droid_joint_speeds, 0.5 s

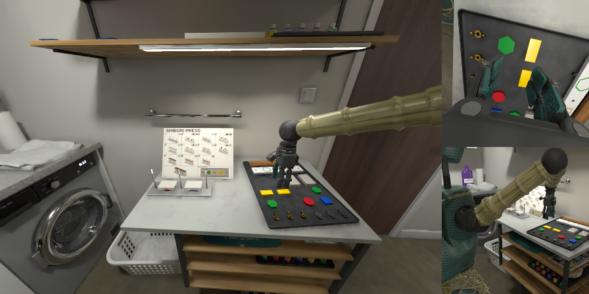R joints 160 47 17 117 -56 -66 -45, 620 -376 125, 1 0 -100, 98 -20 1, 54. Torso joints 458. Base. Camera 141 -17 539, 89 -16 -42, -18 -98 0

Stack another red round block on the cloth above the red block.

[0.27, 0.27, -0.33, 0.00, -0.18, -0.11, -0.20, 0.52, -0.002, 0.000, 0.000, 0.000]
